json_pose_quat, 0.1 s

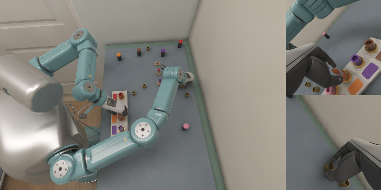R 764 -157 31, 0 0 -100, 98 -18 0, 17, tips 15 24 125, 16 69 125, 6 43 74. L 380 -129 91, 1 -1 -100, -76 65 -1, 15, tips 15 -25 124, 15 -68 125, 7 -43 74. Base. Camera 357 -404 799, 22 38 -90, 83 -55 -3
{"right": {"position": [0.764, -0.157, 0.031], "rotation": [0.002, -0.767, -0.642, -0.001], "gripper": 0.017, "thumb": [0.015, 0.024, 0.125], "index": [0.016, 0.069, 0.125], "middle": [0.006, 0.043, 0.074]}, "left": {"position": [0.380, -0.129, 0.091], "rotation": [0.004, -0.421, 0.907, -0.006], "gripper": 0.015, "thumb": [0.015, -0.025, 0.124], "index": [0.015, -0.068, 0.125], "middle": [0.007, -0.043, 0.074]}, "base": [0.000, 0.000, 0.000]}

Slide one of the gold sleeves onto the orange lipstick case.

{"right": {"position": [0.764, -0.158, 0.032], "gripper": 0.016, "index": [0.016, 0.069, 0.126], "middle": [0.006, 0.044, 0.074]}, "left": {"position": [0.380, -0.129, 0.084], "gripper": 0.012, "thumb": [0.015, -0.029, 0.124], "index": [0.016, -0.065, 0.125], "middle": [0.007, -0.043, 0.073]}}
